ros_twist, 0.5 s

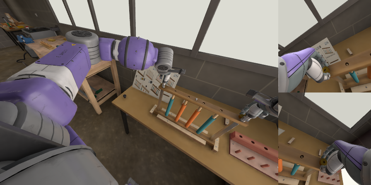R 533 -191 307, -1 1 -100, 98 -22 -1, 20, tips 14 30 124, 24 66 125, 7 65 125, -10 41 59. L 533 190 308, -1 1 -100, -98 -21 0, 20, tips 17 -29 124, 24 -64 124, 6 -65 125, -10 -40 60. Base. Head 37 44. Camera 87 48 665, 58 43 -70, 60 -80 0

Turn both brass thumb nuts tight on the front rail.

right_twist: {linear: {x: 0.002, y: 0.000, z: 0.000}, angular: {x: -0.01, y: 0.00, z: -1.62}}
right_gripper: {position: 0.006}
right_thumb: {thumb_x: 0.000, thumb_y: -0.015, thumb_z: 0.007}
right_index: {index_x: 0.001, index_y: 0.009, index_z: 0.002}
right_middle: {middle_x: -0.001, middle_y: 0.008, middle_z: 0.003}
right_ring: {ring_x: 0.000, ring_y: 0.003, ring_z: -0.005}
left_twist: {linear: {x: 0.000, y: 0.000, z: -0.002}, angular: {x: -0.01, y: 0.01, z: -1.62}}
left_gripper: {position: 0.006}
left_thumb: {thumb_x: -0.001, thumb_y: 0.002, thumb_z: 0.002}
left_index: {index_x: 0.000, index_y: 0.000, index_z: 0.000}
left_middle: {middle_x: 0.000, middle_y: 0.000, middle_z: 0.000}
left_ring: {ring_x: 0.000, ring_y: -0.004, ring_z: -0.005}
cmd_vel: {linear: {x: 0.000, y: 0.000}, angular: {z: 0.000}}
head: {pan: 0.00, tilt: 0.00}
